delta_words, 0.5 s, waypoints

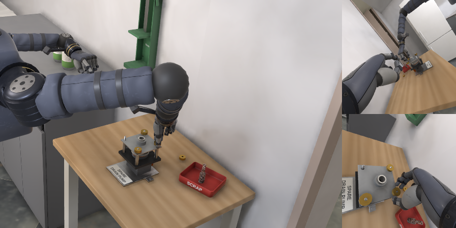R 56 823 1233, 0 100 0, 3 0 100, 28, tips 14 26 124, 24 68 125, 6 68 125, -10 40 66, -22 39 59. L -232 758 1515, 43 77 -47, -52 64 57, 0, tips 32 -78 95, 29 -109 121, 6 -40 64, -10 -38 59, -22 -37 55. Camera 958, 6 50 86, 99 -12 0

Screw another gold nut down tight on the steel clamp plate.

R down 1 ccw 29 close 1t499500500i500500500m500500500r500500499l500500500 L right 1 near 1 tipaway 0t500499499i500499501m500500500r500500500l500500500
